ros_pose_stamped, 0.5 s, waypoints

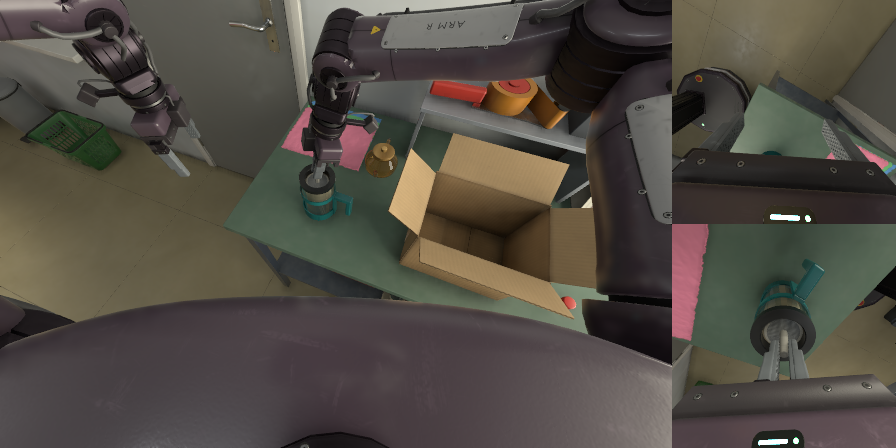R 501 65 965, -6 22 -97, -97 -26 0, 11. L 498 346 1022, 0 0 -100, 100 9 0, 102. Base. Camera 120 5 1431, 46 2 -89, 4 -100 0
right_pose: {position: {x: 0.5014, y: 0.0647, z: 0.9652}, orientation: {x: -0.788, y: 0.605, z: 0.092, w: 0.069}}
right_gripper: {position: 0.0106}
left_pose: {position: {x: 0.4982, y: 0.3461, z: 1.0215}, orientation: {x: 0.674, y: 0.738, z: 0.000, w: 0.001}}
left_gripper: {position: 0.1017}
base: {forward: 0.0000, left: 0.0000, turn_left: 0.000}

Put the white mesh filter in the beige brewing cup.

right_pose: {position: {x: 0.5014, y: 0.0647, z: 0.9272}, orientation: {x: -0.788, y: 0.606, z: 0.087, w: 0.070}}
right_gripper: {position: 0.0001}
left_pose: {position: {x: 0.4983, y: 0.3447, z: 1.0217}, orientation: {x: 0.675, y: 0.738, z: 0.000, w: 0.002}}
base: {forward: -0.0002, left: -0.0007, turn_left: 0.000}
